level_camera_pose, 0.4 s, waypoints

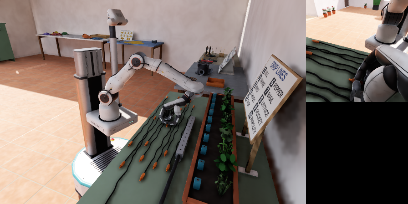R 112 616 967, -17 86 -49, -95 0 32, 0, tips 24 55 155, 28 73 152, 9 62 104, -14 57 92, -30 56 83. Base. Camera 1420, 1 43 90, 100 -3 0
R528654492483586451405500532000t500500500i500500500m500500500r500500500l500500500 B500500500

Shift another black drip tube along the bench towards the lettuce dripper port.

R528652491483586451405499532000t502512495i500498501m500500493r500500493l501501495
